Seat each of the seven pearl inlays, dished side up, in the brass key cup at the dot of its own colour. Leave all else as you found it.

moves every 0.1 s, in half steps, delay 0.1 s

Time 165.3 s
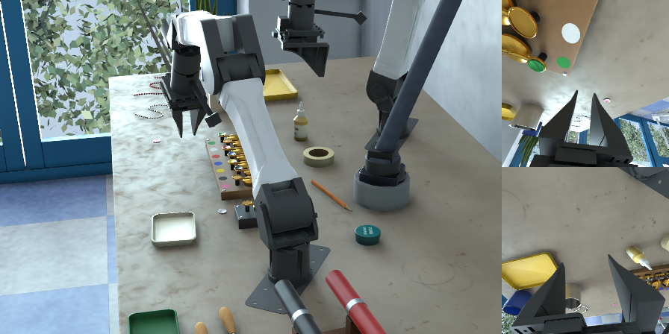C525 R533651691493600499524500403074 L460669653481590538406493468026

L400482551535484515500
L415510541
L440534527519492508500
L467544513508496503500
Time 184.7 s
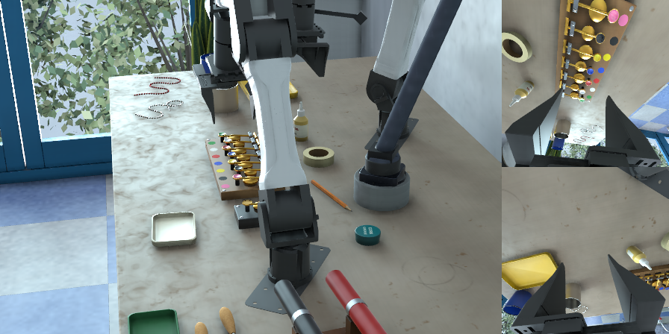C525 R533651691493600499524500403074 L488650621492598519401495484075

hold
hold
hold
hold
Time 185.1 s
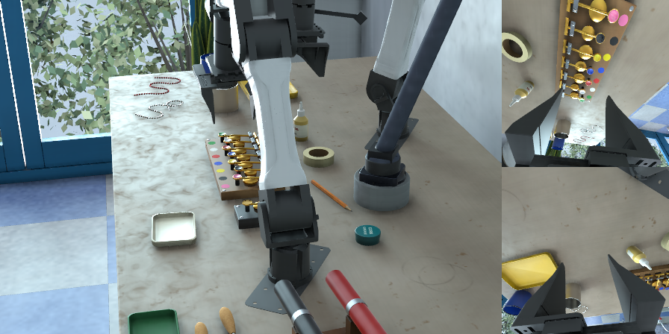C525 R533651691493600499524500403074 L488650621492598519401495484075

done
